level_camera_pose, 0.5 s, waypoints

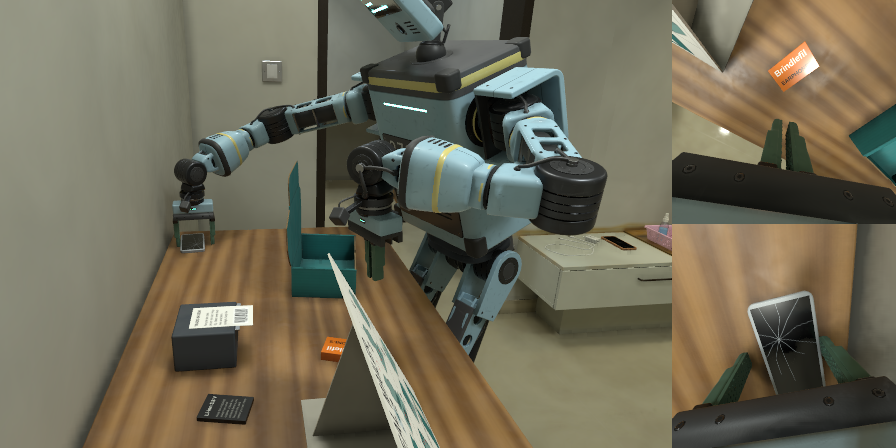R -403 541 1387, 0 100 0, -97 0 -26, 86. L 82 389 857, 7 100 1, -48 2 88, 7. Base. Camera 1333, 1 33 95, 100 -2 0
R399635597500600500403500474086 L520597464507600501452502588007 B500500500

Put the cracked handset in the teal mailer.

R399636597500600501403500474076 L520597464507600501452502588008
